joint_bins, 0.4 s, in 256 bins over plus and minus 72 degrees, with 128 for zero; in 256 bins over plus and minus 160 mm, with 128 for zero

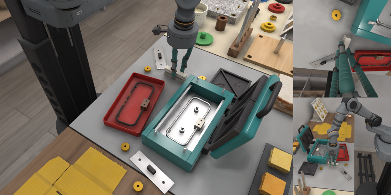R joints 32 -64 49 110 -5 24 -33, 494 103 41, -1 0 -100, 84 -54 -1, 27. Torso joints 803. Base. Camera 748 -508 647, -35 54 -77, 84 55 1

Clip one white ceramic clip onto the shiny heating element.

126 135 110 126 122 151 117 35 128 128 128 128
